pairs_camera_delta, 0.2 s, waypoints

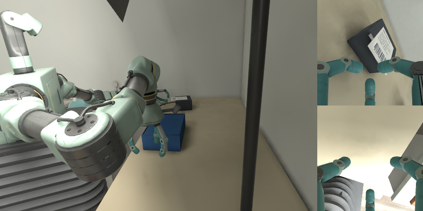R -23 132 628, 9 94 32, -32 33 -89, 78, tips 0 -47 147, 41 24 146, -41 24 146. L 67 -39 1423, 94 34 9, 35 -89 -31, 28, tips 0 22 133, 19 -11 133, -19 -11 133. Base. Camera 1273, -9 -94 -32

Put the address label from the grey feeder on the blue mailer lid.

R: position x=+0 y=+0 z=+0 grip=+1 thumb thumb_x=+0 thumb_y=+0 thumb_z=+0 index index_x=+0 index_y=+0 index_z=+0 middle middle_x=+0 middle_y=+0 middle_z=+0 | L: position x=+4 y=-1 z=+0 grip=-1 index index_x=+0 index_y=+0 index_z=+0 middle middle_x=+0 middle_y=+1 middle_z=+0 | base forward=+0 left=+0 turn_left=+0.0
